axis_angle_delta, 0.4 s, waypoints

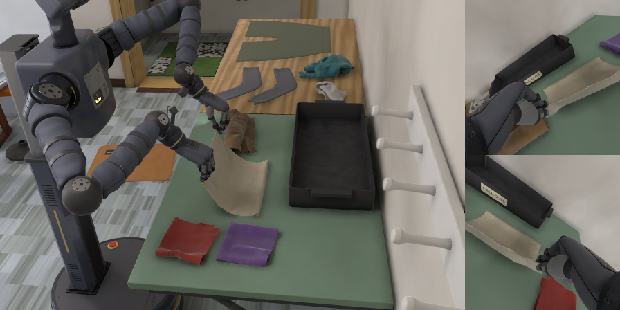R 477 -152 146, 3 10 -99, 100 0 3, 0, tips 15 46 125, 23 53 126, 5 49 126, -12 47 122, -28 49 110. L 477 100 146, 3 -11 -99, -100 -1 -3, 0, tips 16 -45 124, 22 -52 126, 6 -48 125, -13 -47 122, -27 -49 109. Base. Camera 801 -1345 1019, -16 82 -55, 99 15 -6

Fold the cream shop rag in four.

right position: -2.5 0.1 -1.5; rotation: 0.07 1.00 -0.01 1.5; gripper: 0.0; thumb: 0.5 4.0 -2.3; index: -0.5 -2.6 -1.3; middle: -0.1 -1.2 -0.7; ring: 0.0 0.0 0.0
left position: -2.4 0.0 -1.5; rotation: 0.16 0.99 0.05 1.6; gripper: 0.0; thumb: 0.4 -3.7 -2.2; index: -0.3 2.6 -1.3; middle: -0.1 1.0 -0.6; ring: 0.0 0.0 0.0; little: 0.0 0.1 0.0
base: 0.0 0.0 0.0
